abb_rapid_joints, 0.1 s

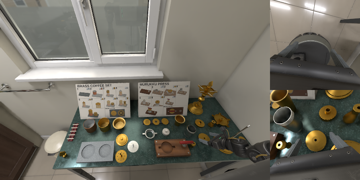R joints 37 72 -124 78 36 0 -93, 348 -589 836, 64 14 -75, 22 -98 0, 96. L joints -17 10 -28 25 1 1 -72, 15 312 523, 11 -2 -99, 97 -21 11, 110. Torso joints 923. Base. Camera 131 -19 1624, 71 -16 -69, -22 -98 0
T_ROB_R: MoveAbsJ [37.3,71.9,-124.0,77.9,36.4,-0.1,-93.3], vmax, fine, tool0;
T_ROB_R: g_MoveTo 96.0;
T_ROB_L: MoveAbsJ [-16.5,10.1,-28.3,24.9,1.2,0.6,-72.4], vmax, fine, tool0;
T_ROB_L: g_MoveTo 110.0;
Set_torso [923.3];
Set_base [0.0,0.0,0.0];

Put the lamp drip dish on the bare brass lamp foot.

T_ROB_R: MoveAbsJ [35.2,69.2,-123.3,74.3,37.4,-0.3,-91.8], vmax, fine, tool0;
T_ROB_L: MoveAbsJ [-16.5,10.1,-28.3,24.8,1.2,0.7,-72.4], vmax, fine, tool0;
Set_base [-0.1,0.0,0.0];
